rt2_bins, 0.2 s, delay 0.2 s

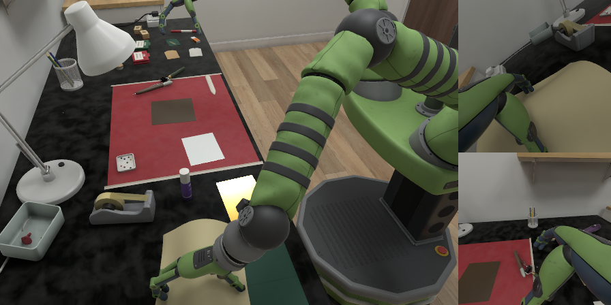R 679 -525 192, 19 46 -87, 93 -37 0, 118, tips 15 -28 141, 23 110 144, 6 110 144. L 764 383 7, 0 -2 -100, -99 15 0, 118, tips 14 35 137, 23 -117 138, 6 -118 135. Camera 788 730 661, -17 -74 -65, -97 23 0

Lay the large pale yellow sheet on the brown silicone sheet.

0 128 128 128 128 128 128 0 128 128 128 128 128 128 128 128 128 122 129 132 128 128 128 20 128 124 129 128 131 130 128 131 130
